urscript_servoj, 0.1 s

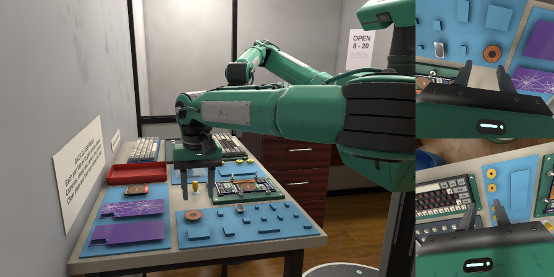R joints 132 51 -123 124 -68 78 -118, 459 -235 117, 0 0 -100, -2 100 0, 36. L joints 103 27 -102 88 102 -85 -30, 636 108 63, 0 0 -100, 100 2 0, 50. Torso joints 464. Base. Camera 692 735 377, -12 -95 -27, -99 13 -1
servoj([2.3096, 0.8946, -2.1388, 2.1623, -1.1803, 1.3680, -2.0634]) # right
rq_move(171) # right
servoj([1.8014, 0.4742, -1.7791, 1.5350, 1.7811, -1.4762, -0.5211]) # left
rq_move(138) # left
set_torso([0.464])
set_base([0.000, 0.000, 0.0000])

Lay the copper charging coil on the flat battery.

servoj([1.8007, 0.4873, -1.8029, 1.5110, 1.7717, -1.4586, -0.5613]) # left
